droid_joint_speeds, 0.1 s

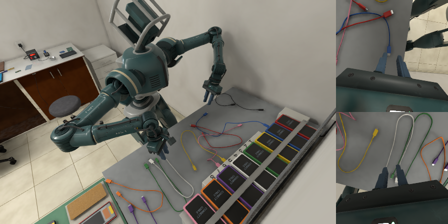R joints 49 89 -52 135 82 -81 39, 332 -328 119, 17 4 -99, 14 -99 -1, 23. L joints 104 49 -115 120 107 -61 -55, 354 131 95, -15 -30 -94, -90 45 0, 27. Torso joints 380. Base. Camera 631 -661 766, -45 60 -66, 85 52 -10

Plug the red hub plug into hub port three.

[-0.01, 0.00, -0.01, 0.00, -0.01, 0.01, 0.00, 0.79, -0.22, -0.71, 0.21, -0.43, 0.24, -0.35, -1.22, 0.76, 0.003, 0.000, 0.000, 0.00]
